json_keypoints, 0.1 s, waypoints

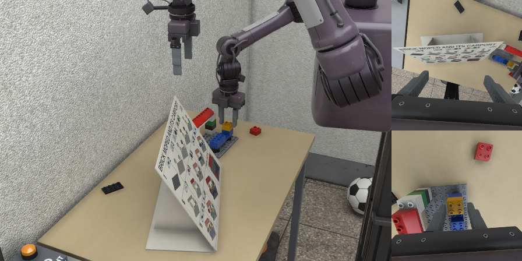R 413 -379 80, 0 0 -100, -96 29 0, 42. L 482 -11 446, 0 0 -100, 0 -100 0, 110. Base. Camera 183 1153 902, 20 -85 -48, -98 -22 -1
{"right": {"points": [413.0, -378.6, 200.3, 442.2, -387.4, 80.3, 383.2, -369.7, 80.4]}, "left": {"points": [482.4, -10.7, 566.3, 482.3, -75.5, 446.2, 482.3, 54.5, 446.4]}, "base": [0.0, 0.0, 0.000]}

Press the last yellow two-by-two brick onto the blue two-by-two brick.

{"right": {"points": [413.4, -378.6, 211.4, 442.4, -387.3, 91.3, 383.4, -369.6, 91.6]}, "left": {"points": [483.0, -11.2, 564.5, 482.8, -76.1, 444.4, 482.9, 53.9, 444.6]}, "base": [0.5, -0.2, 0.000]}
